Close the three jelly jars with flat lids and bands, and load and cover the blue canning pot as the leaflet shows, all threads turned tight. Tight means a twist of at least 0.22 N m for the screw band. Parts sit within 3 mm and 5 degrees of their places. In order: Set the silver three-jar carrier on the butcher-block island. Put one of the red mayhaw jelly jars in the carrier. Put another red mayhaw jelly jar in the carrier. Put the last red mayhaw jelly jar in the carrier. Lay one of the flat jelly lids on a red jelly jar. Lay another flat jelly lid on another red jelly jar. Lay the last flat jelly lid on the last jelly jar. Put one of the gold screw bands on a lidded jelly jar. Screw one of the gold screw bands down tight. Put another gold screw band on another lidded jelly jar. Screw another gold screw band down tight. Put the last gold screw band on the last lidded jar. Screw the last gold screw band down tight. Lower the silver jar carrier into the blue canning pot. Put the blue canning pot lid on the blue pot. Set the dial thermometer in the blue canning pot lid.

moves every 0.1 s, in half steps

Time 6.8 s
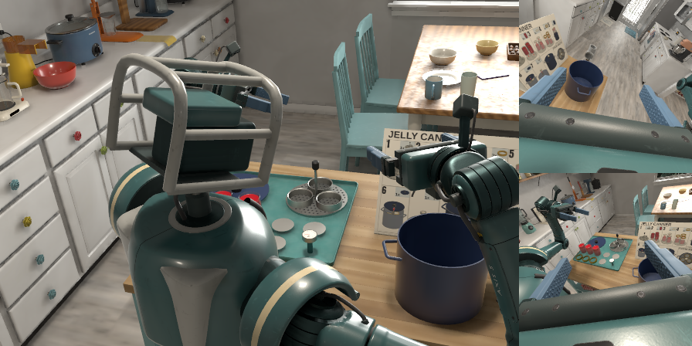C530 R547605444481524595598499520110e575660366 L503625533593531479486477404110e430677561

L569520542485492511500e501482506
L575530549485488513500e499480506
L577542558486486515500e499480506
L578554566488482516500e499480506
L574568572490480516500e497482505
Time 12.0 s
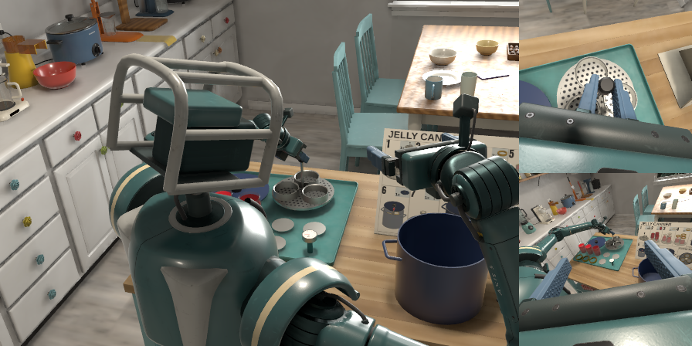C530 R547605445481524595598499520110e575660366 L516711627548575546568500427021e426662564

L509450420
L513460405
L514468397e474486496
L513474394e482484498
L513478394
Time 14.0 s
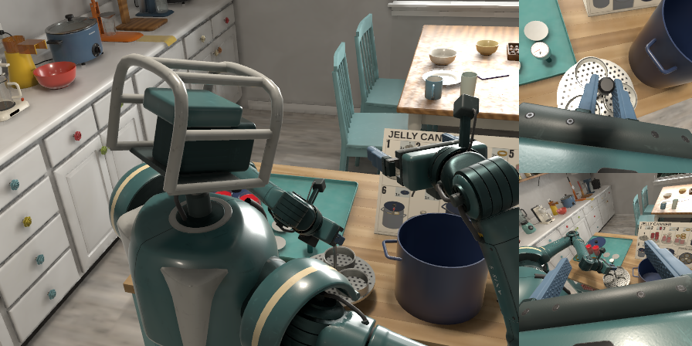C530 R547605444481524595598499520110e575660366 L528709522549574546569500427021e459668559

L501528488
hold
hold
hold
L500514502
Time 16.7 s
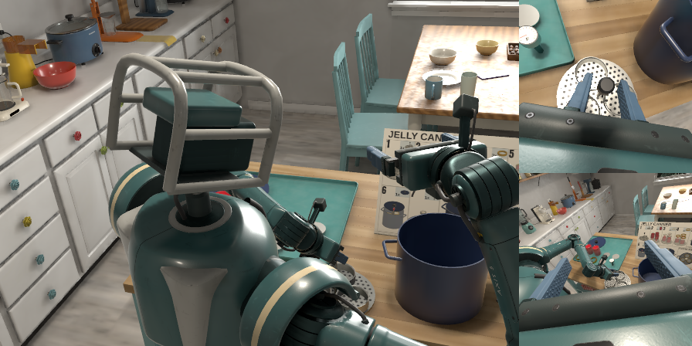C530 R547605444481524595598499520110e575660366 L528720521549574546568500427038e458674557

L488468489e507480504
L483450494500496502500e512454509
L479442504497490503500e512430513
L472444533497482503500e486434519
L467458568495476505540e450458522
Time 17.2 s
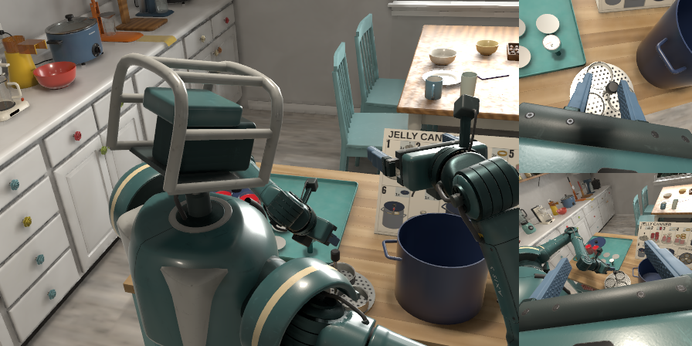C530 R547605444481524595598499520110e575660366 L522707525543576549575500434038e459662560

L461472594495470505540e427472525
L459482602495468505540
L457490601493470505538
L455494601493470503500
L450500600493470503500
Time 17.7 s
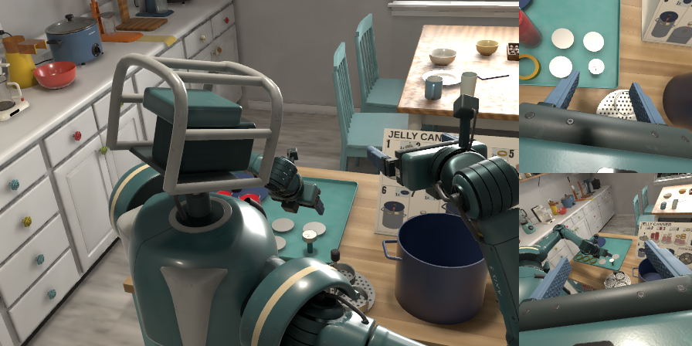C530 R547605444481524595598499520110e575660366 L511703552525581554591500458079e437657565

L446504597493470503500
L443506594493470503500e429490497
L439508591493470503500e434490494
L434508586493470503500e441490491
L429510583493468503500
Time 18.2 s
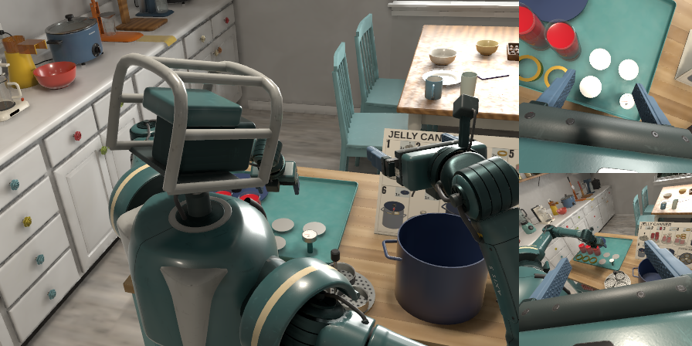C530 R547605444481524595598499520110e575660366 L494705577507585552599501485086e418655564

L425512580494470501500
L420514575492470500500
L415514571492470500500
L414516565494470501500
L411516560494470499500
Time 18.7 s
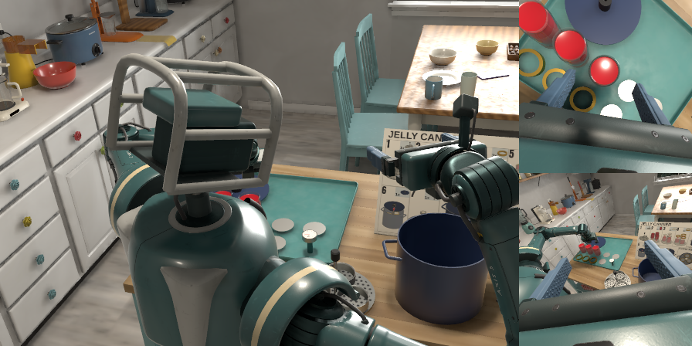C530 R547605444481524595598499520110e575660366 L471709596493588546599501514086e403654559

L408516556492470498500
L405518549492470498500
L404520546494468499500
L405518541495470497500
L404520536493472496500
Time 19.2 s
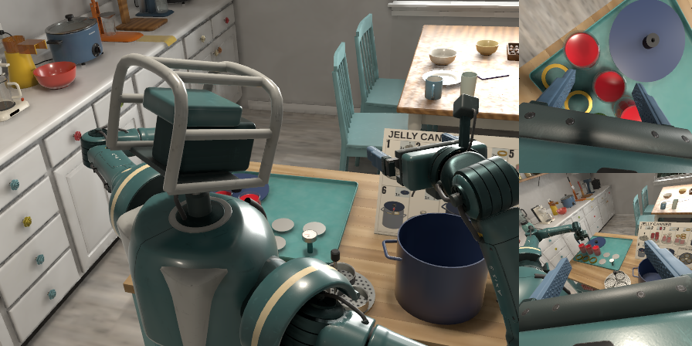C530 R547605444481524595598499520110e575660366 L445714609483592536591500541086e391653553

L416518529495476497500
L434518520496480499500
L459512511498486500500
L485506505
hold
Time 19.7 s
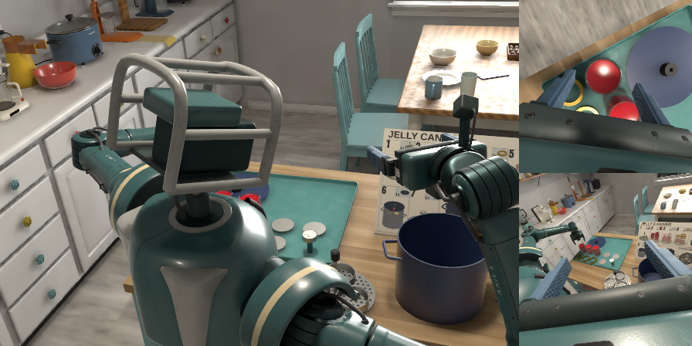C530 R547605444481524595598499520110e575660366 L433718613480593532585500553086e386652550

hold
L500502500
L500516500
L498532500
L497544503498500500500
L497550505
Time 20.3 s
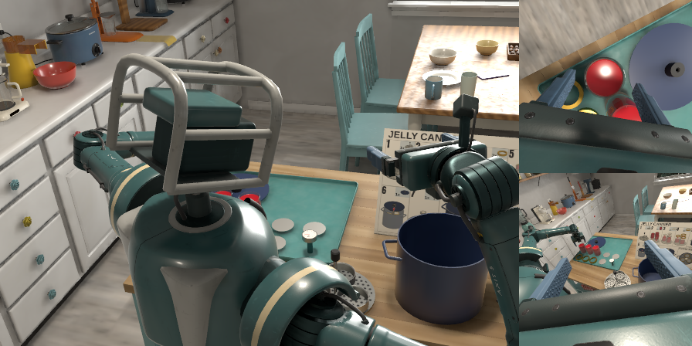C530 R547605444481524595598499520110e575660366 L433724613480593531585501553086e387653551

L496548507
L496540507
L494534507
L495528505
L499516504
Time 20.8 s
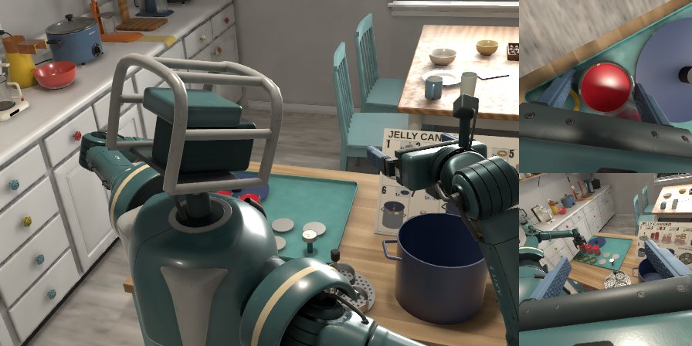C530 R547605444481524595598499520110e575660366 L432734615480593531585501553086e390654552

hold
hold
L498498500500500500471
hold
L500500500
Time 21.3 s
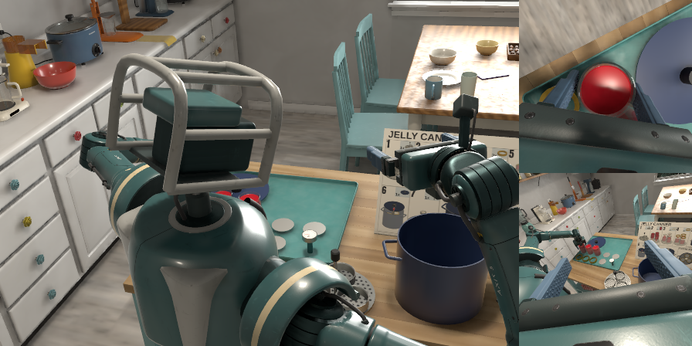C530 R547605444481524595598499520110e575660366 L431735615480593531585501553071e390655552

hold
hold
hold
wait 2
L502476500
L502448500500502500500
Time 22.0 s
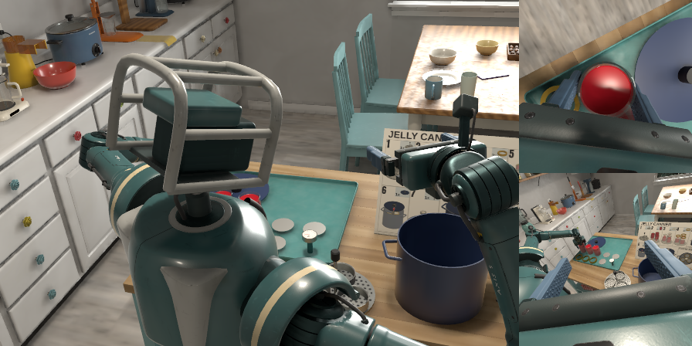C530 R547605445481525595598499520110e575660366 L432732615480593531585501553069e390654552

L500418500502504500500
L500400498500508500500
L500392500500510500500
L502392500500512500500
L502392500500512500500
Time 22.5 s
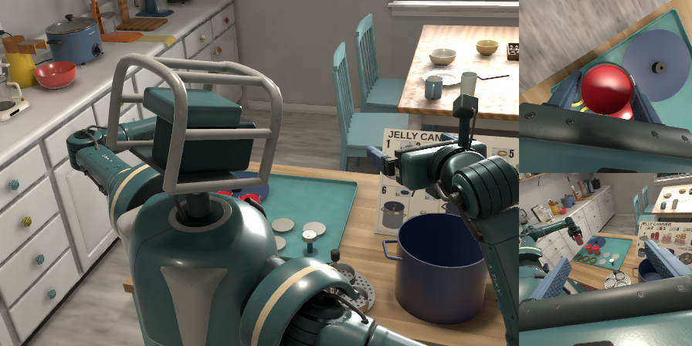C530 R547605445481524595598499520110e575660366 L432705615483593532589501545069e385651548

L502394498500512500500
L510396492502512498500
L520400482502510498500
L536410465500510500500
L550426450500512500500
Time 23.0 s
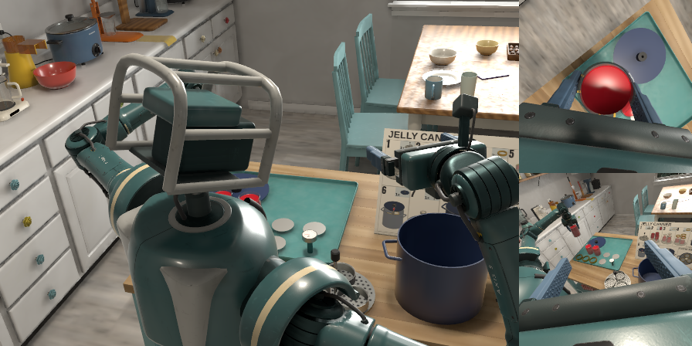C530 R547605445481524595598499520110e575660366 L438679610487593534594500535069e385650549

L560440440500512500500
L568450433500510500500
L573462430500510500500e538494525
Re500500500 L575468428500512500500e540488523
L573472428500512500500e544484522
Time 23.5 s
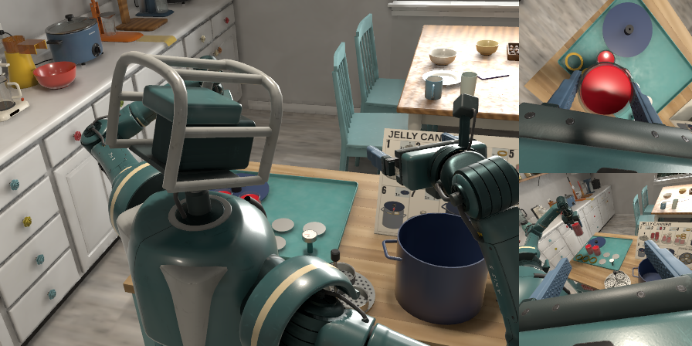C530 R547605445481524595598499520110e575660366 L456668592490593536597500525069e393648555

L573476428500510500500e545474520
L574482426498510500500e547462519
L576486425500510500500e551462519
L576490423500512500500e557464519
L576494425500512500500e562462516
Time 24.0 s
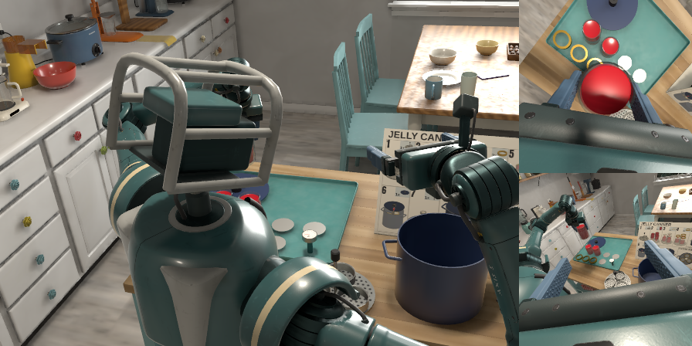C530 R547605444481524595598499520110e575660366 L475664572494593537599501515069e407640560

L578496425500512500500e567452511
L578498423500512500500e569440503
L576500423498510500500e569430493
L574504422498510500500e572432487
L574508424500512500500e580450489
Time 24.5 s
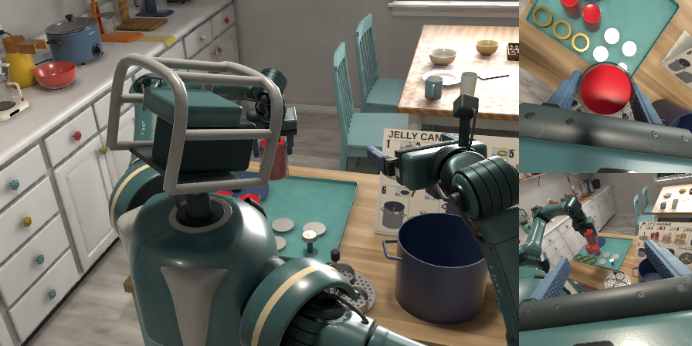C530 R547605444481524595598499520110e575660366 L496665551497593537600501504069e426624560

L575512426500512498500e588468489
L575518426498510498500e589476485
L576522425500510500500
L574526424500512500500
L571530428498512500500
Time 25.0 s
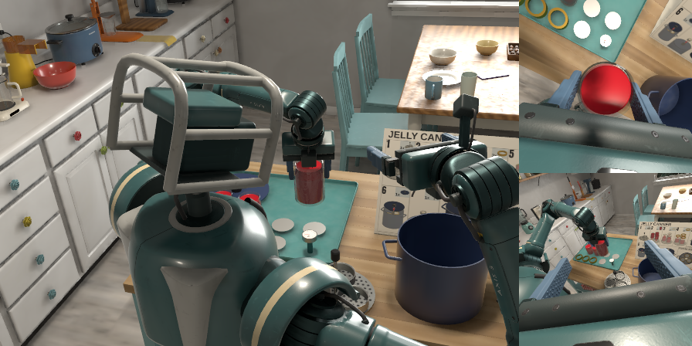C530 R547605444481524595598499520110e575660366 L516671531501593537600501494069e451618555

L569538429498512498500
L568544433500512498500
L565554436500512500500
L560564441500510500500
L550576450500510500500
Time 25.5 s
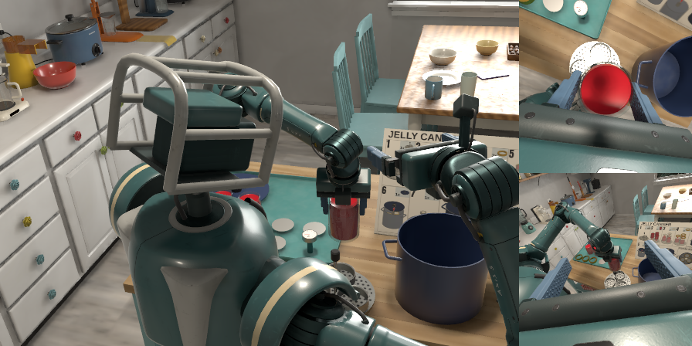C530 R547605444481524595598499520110e575660366 L533686514505593537599501483069e474622546

L540584460500512498500e552536477
L526594475500512498500e542552487
L513598488500512500500
L505598497498510500500
L502592500498510500500
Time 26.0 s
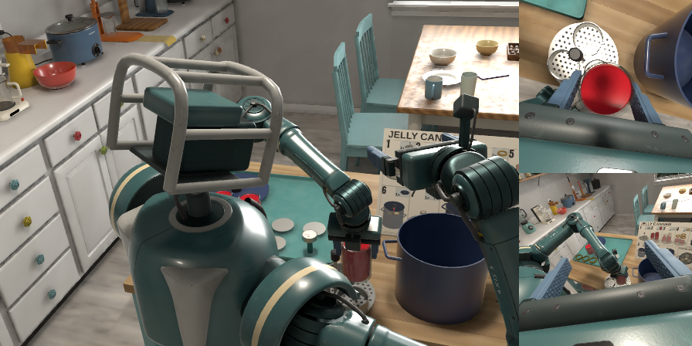C530 R547605444481524595598499520110e575660366 L538712509510593536596500473069e485635543

L500578500500508500500
L498558500500506500500
L498530498500504500500
L500508500
hold
hold
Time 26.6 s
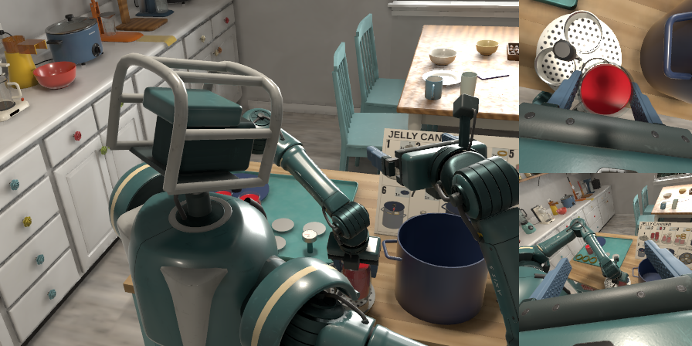C530 R547605444481524595598499520110e575660366 L538723509511593535595501469069e487643543

L494504507
L489510512
L489516512502500500500
L492520508
L497528505
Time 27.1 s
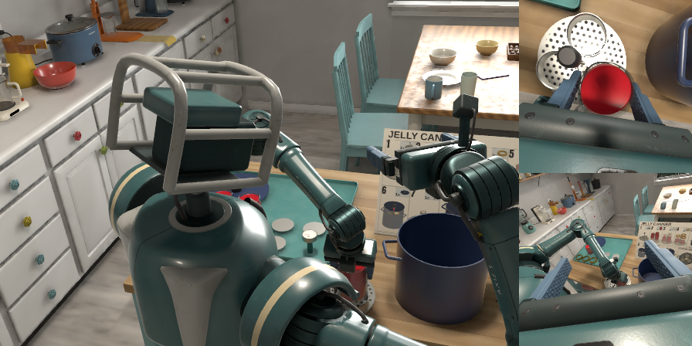C530 R547605444481524595598499520110e575660366 L536727511511593536595501469069e486645544

L500534502
L500532498
L498526498
L498514500
hold
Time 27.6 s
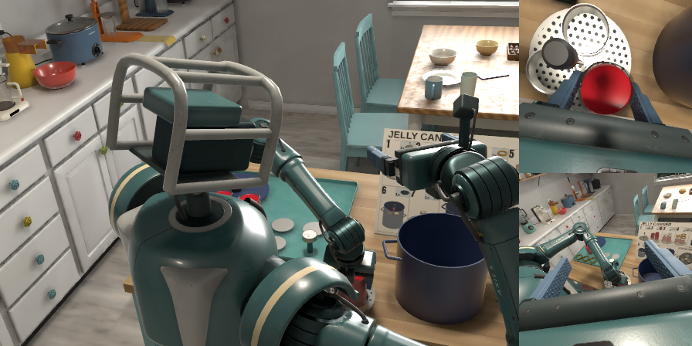C530 R547605444481524595598499520110e575660366 L536734512511593536595501469069e486650544

hold
L500498500
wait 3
L500500500500500500514
hold
hold
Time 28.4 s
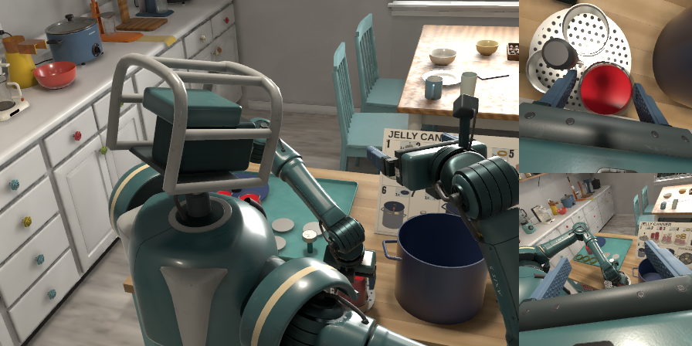C530 R547605444481524595598499520110e575660366 L536734512511593536595501469083e486650544

hold
hold
L498482498
L497458493
L497438493500498500500
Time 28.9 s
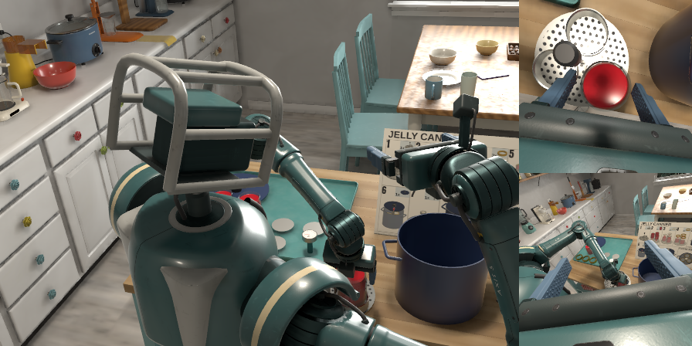C530 R547605444481524595598499520110e575660366 L535728511511593536595501469083e486647544

L493430492500496500500
L482420508500488500500
L465416527500480500503
L449426548500476500500e444452533
L439442564500476500500e425460543
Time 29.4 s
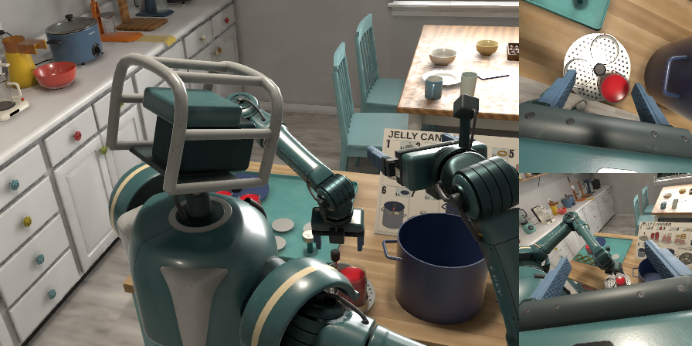C530 R547605444481524595598499520110e575660366 L527707518506593537599500484083e477635549

L432460575500476500500e414474545
L430474579500476502500
L431484583500476502500
L430490585500476502500
L430494585502476500500
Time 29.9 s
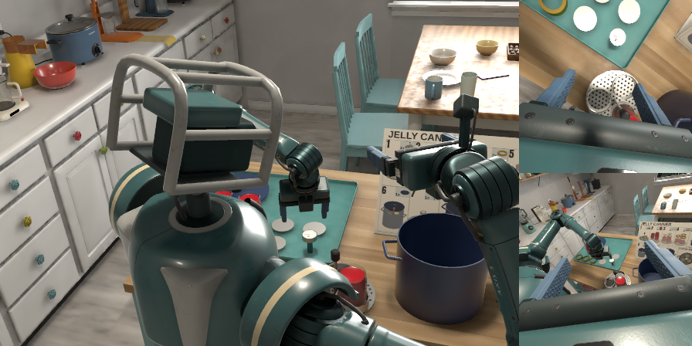C530 R547605444481524595598499520110e575660366 L508701540497593537600500506086e452633561

L431498583502476500500e408506519
L430502585500476500500e405508512
L430506585500476500500
L430508585500476502500
L433510583502478502500
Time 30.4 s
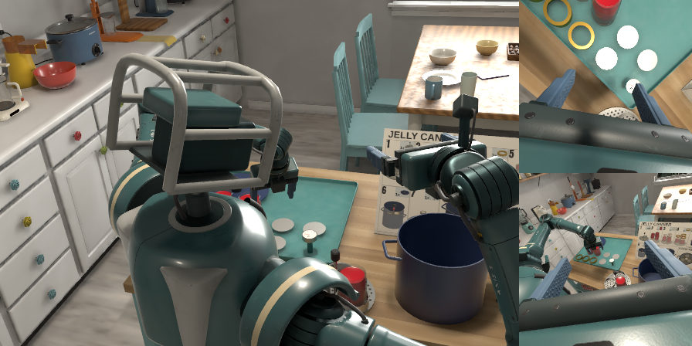C530 R547605444481524595598499520110e575660366 L489703563489593535596501528086e426637564

L433514583502476500500
L433516583502476500500
L432518585500476500500e441516487
L433522583500476500500
L433524582502476500500
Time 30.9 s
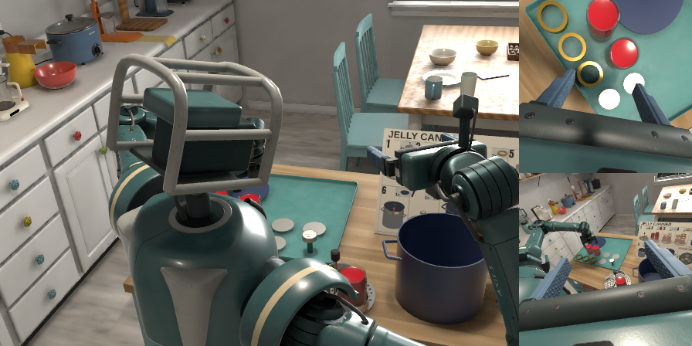C530 R547605444481524595598499520110e575660366 L471708585482593532587501549086e408643561

L433528580502478500500
L435534580500478500500
L441538573500478500500
L452540559502480500500
L469538540502486500500
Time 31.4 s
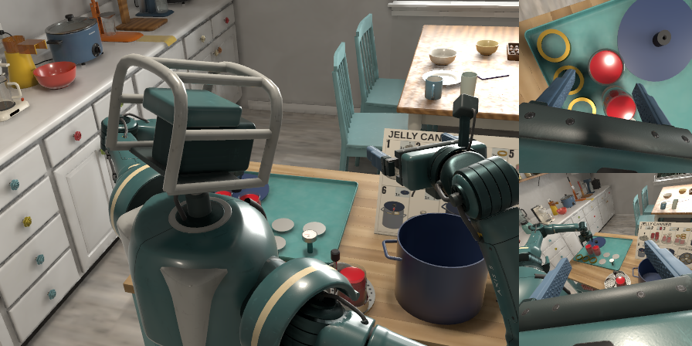C530 R547605444481524595598499520110e575660366 L455718604475593528576501565086e402648559

L483526521500492500500
hold
L500500500
hold
L500502500
L499520504
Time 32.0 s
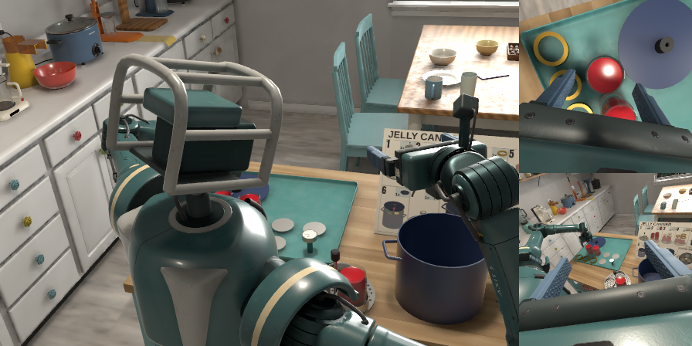C530 R547605444481524595598499520110e575660366 L454721605475593527574501567086e403648559

L496542507
L494554509
L492554510
L492544508
L495532505
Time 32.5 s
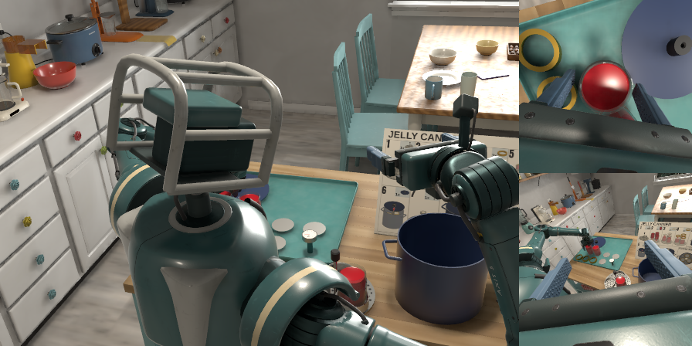C530 R547605444481524595598499520110e575660366 L452733608475593527574501567086e406651560

L497518503
hold
L500502500
L500500498502500500471
hold
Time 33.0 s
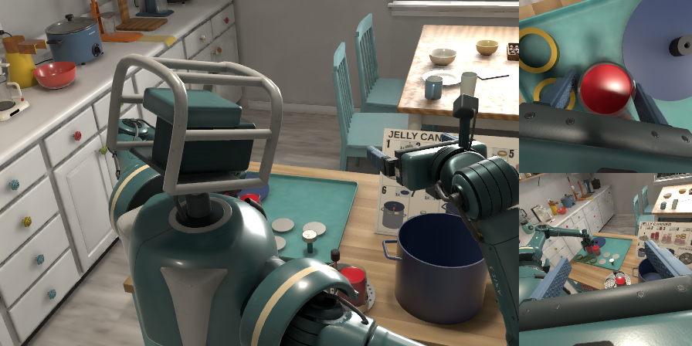C530 R547605444481524595598499520110e575660366 L452735608475593528574500567077e406651561

hold
hold
hold
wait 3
L500478502500502500500
L500456502500506500500
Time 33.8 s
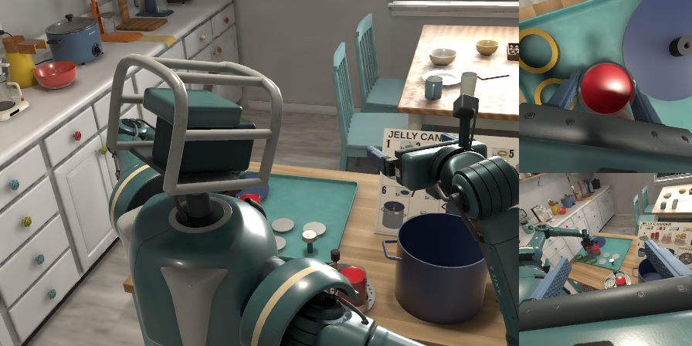C530 R547605445481524595598499520110e575660366 L452734608475593528575501566069e406651560

L502442500500518500500
L504436499500530500500
L504438501500536500500
L504440501500538500500
L504442501500538500500
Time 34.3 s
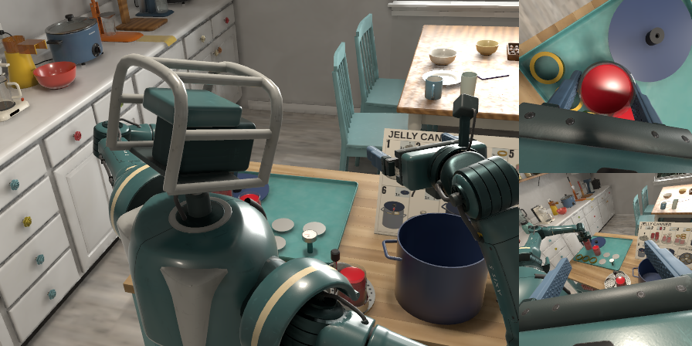C530 R547605445481524595598499520110e575660366 L453718608483593533590500544069e397650556

L506442499500538500500
L509444496500538500500
L514446491500538500500
L524450483500538500500
L532456474500538500500
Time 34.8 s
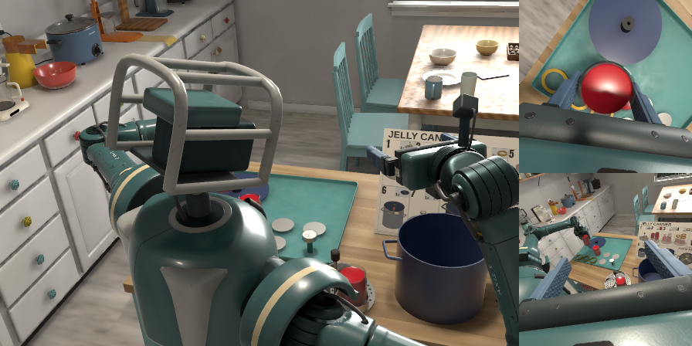C530 R547605445481524595598499520110e575660366 L456704606496593537600500509069e391650553

L537468469502536500500
L540476466500536500500
L543482462500538500500
L545486463500538500500
L545494461500538500500
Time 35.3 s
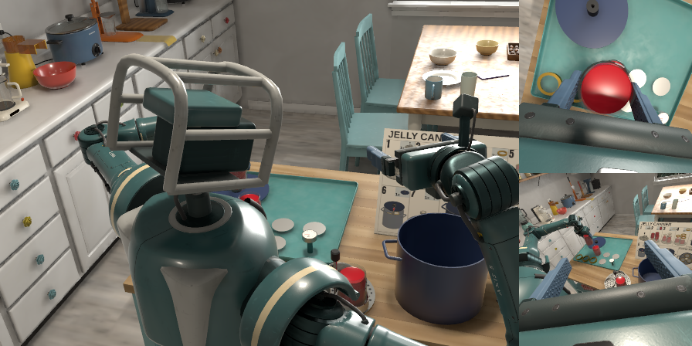C530 R547605445481524595598499520110e575660366 L467698597509593536597501474069e391650553

L545496461500538498500
L543498460500536498500
L546502459500538500500
L544504458500538500500
L543504460500538500500e515490505
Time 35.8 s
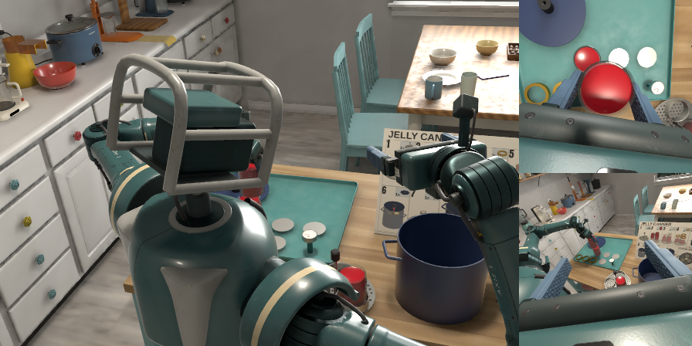C530 R547605445481524595598499520110e575660366 L479699587521593530582500442069e394649555

L543506460500538500500e519484508
L543506460500536500500e520488511
L542510460500536500500
L542510460500538500500
L543510460500538500500
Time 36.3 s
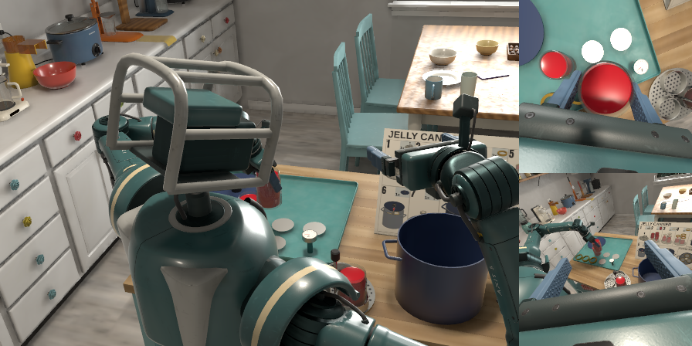C530 R547605445481524595598499520110e575660366 L491702576530593521556500417069e399646558

L542510458500538500500
L542512460500538500500
L540512460500538500500
L540514460500536498500
L540514460500536498500
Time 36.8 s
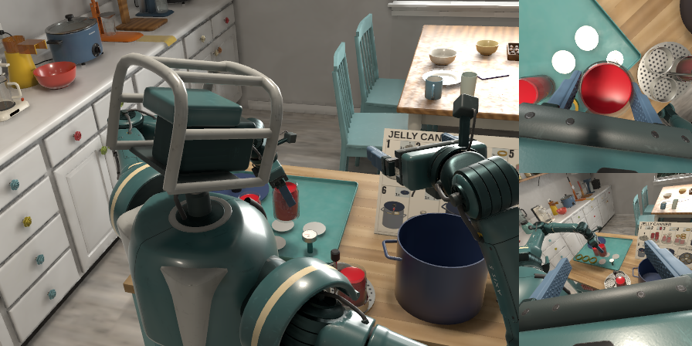C530 R547605445481524595598499520110e575660366 L502706565536593509524500403069e408645561

L539514461500538500500e541490511
L539514461500538500500
L539514461500536500500
L537516461500536500500
L537516461500538500500
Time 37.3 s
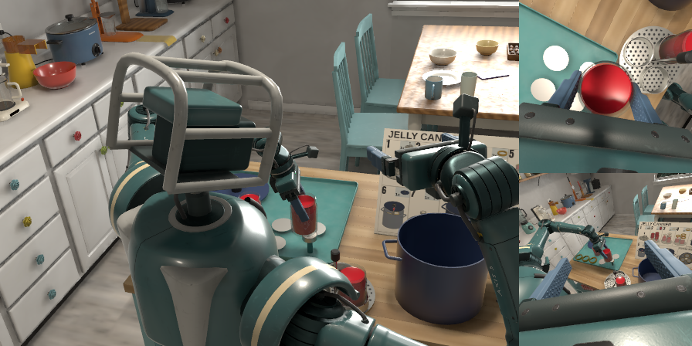C530 R547605444481524595598499520110e575660366 L513711554536593496489500401069e420644564

L537516461500538500500
L537518461500538500500
L537518463500536500500
L535518461500536498500e551502501
L535518461500538498500
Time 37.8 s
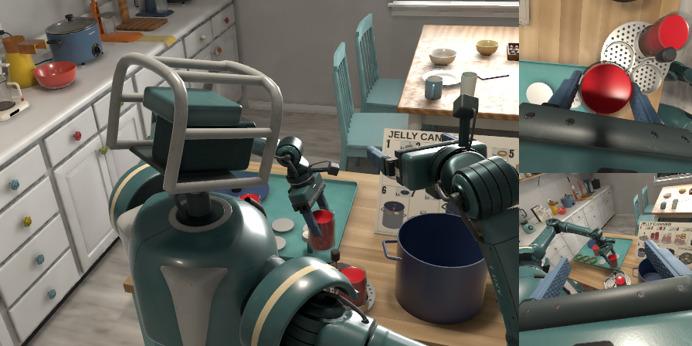C530 R547605445481524595598499520110e575660366 L523716544533593483455499411069e433646565

L535518463500538500500
L534520465500536500500
L530522466500534500500
L525522469500532500500
L516512481500520500500
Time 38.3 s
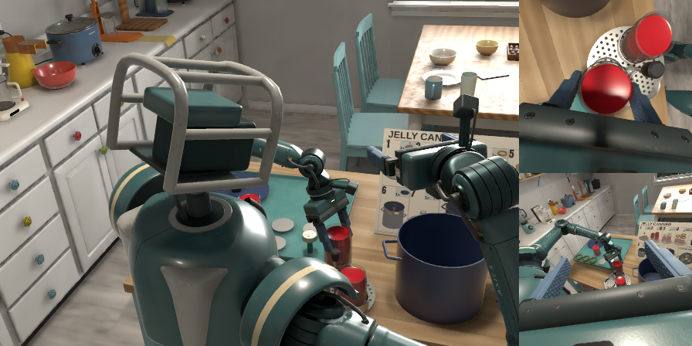C530 R547605444481524595598499520110e575660366 L532723534525593473428499431069e447650564

hold
hold
hold
hold
hold
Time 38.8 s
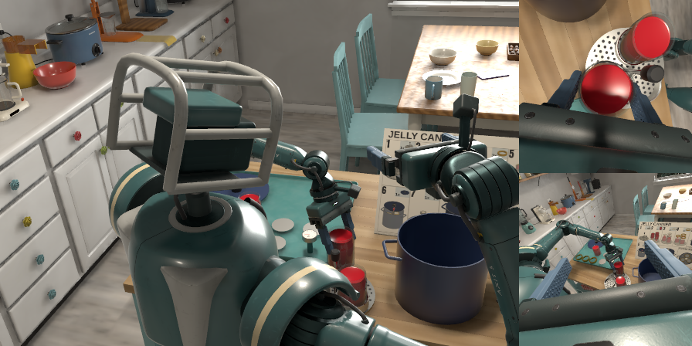C530 R547605444481524595598499520110e575660366 L532723534524593472426499433069e449650564

L495512493
L493528486
L495538487
L499536496
L500532500
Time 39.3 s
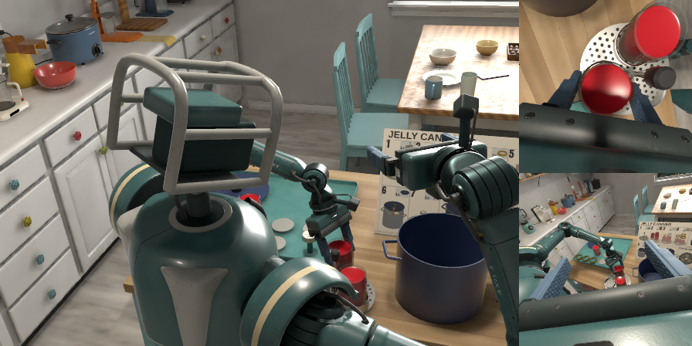C530 R547605444481524595598499520110e575660366 L532732532524593472426499433069e450653563

L498526500
L498514500
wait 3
L500498500500500500500
hold
hold
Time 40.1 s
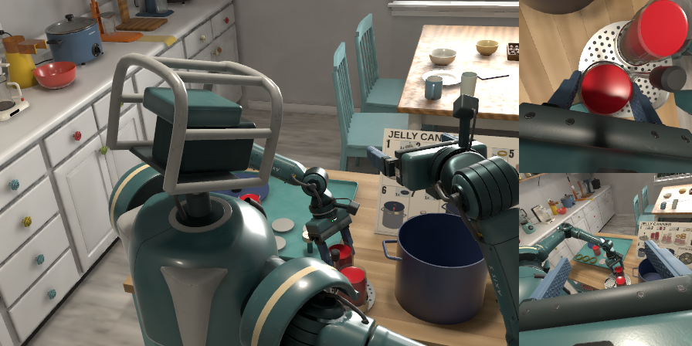C530 R547605444481524595598499520110e575660366 L532734531524593471426499433069e450655563

hold
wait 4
L500500500500500500514
hold
hold
hold
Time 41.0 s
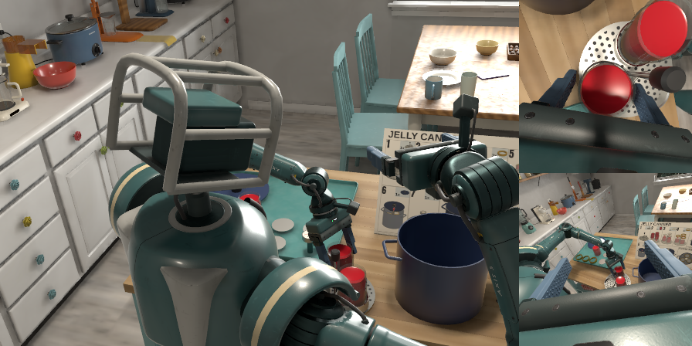C530 R547605444481524595598499520110e575660366 L532734531525593471426499433083e450655563

L498496502
L495478503
L495458505
L494444507500498500500
L489438512498494498500
